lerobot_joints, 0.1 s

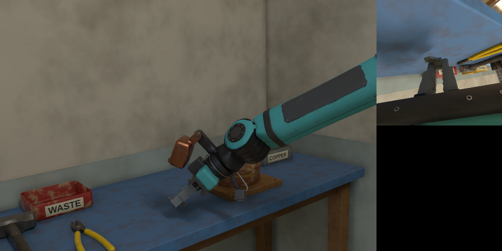R joints -55 -5 123 43 19 -53, 399 571 53, 23 72 -65, -95 31 0, 12. Base. Camera -499 626 405, 98 -10 -19, -11 -99 -4
{"j1.pos": -55.1, "j2.pos": -5.1, "j3.pos": 122.9, "j4.pos": 43.3, "j5.pos": 18.8, "j6.pos": -52.8, "grip.pos": 11, "forward.pos": 0.0, "left.pos": 0.0, "turn_left.pos": 0.0}

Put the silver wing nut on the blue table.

{"j1.pos": -58.1, "j2.pos": -5.8, "j3.pos": 124.0, "j4.pos": 22.3, "j5.pos": 13.0, "j6.pos": -25.7, "grip.pos": 0, "forward.pos": -0.1, "left.pos": 0.0, "turn_left.pos": 0.0}
